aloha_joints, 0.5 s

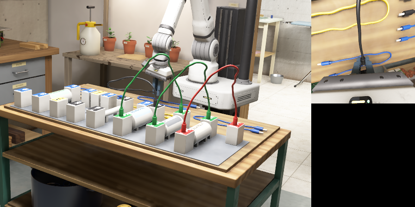R joints -9 21 126 -11 40 -165, 443 37 932, -10 -14 -99, 6 -99 13, 13. Torso joints 512. Base. Camera 1876 1263 1424, -73 -63 -28, -66 75 6
[-0.164, 0.367, 2.201, -0.185, 0.706, -2.881, 0.12, 0.512, 0.000, 0.000, 0.000]

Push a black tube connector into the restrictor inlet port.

[-0.178, 0.258, 2.201, -0.361, 0.464, -2.789, 0.00, 0.512, 0.000, 0.000, 0.000]
